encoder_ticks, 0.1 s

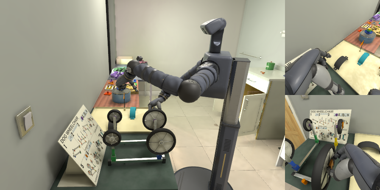R joints 45 3 -81 104 19 -56 86, 359 254 979, -23 61 -76, 91 40 4, 11, tips 15 29 124, 15 65 126, 7 45 63, -10 43 56, -22 42 51. L joints 77 83 -67 106 105 -56 25, 511 331 1170, -5 -50 -86, -100 9 0, 72, tips 15 12 123, 15 -105 124, 6 -44 75, -10 -41 66, -22 -39 60. Torso joints 779. Base. Camera 55 1298 1523, 33 -88 -35, -94 -35 1
2565,2078,1128,3228,2268,1408,3030,11,15,29,124,15,65,126,7,45,63,-10,43,56,-22,42,51,2925,2994,1288,3257,3247,1411,2335,72,15,12,123,15,-105,124,6,-44,75,-10,-41,66,-22,-39,60,779,0,0,2048

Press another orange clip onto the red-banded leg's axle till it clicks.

2567,2084,1130,3234,2273,1407,3028,14,16,26,124,15,68,126,7,45,63,-10,43,56,-22,42,51,2919,2997,1287,3262,3253,1427,2327,59,15,-2,125,15,-96,126,6,-44,75,-10,-41,66,-22,-39,60,779,0,0,2048
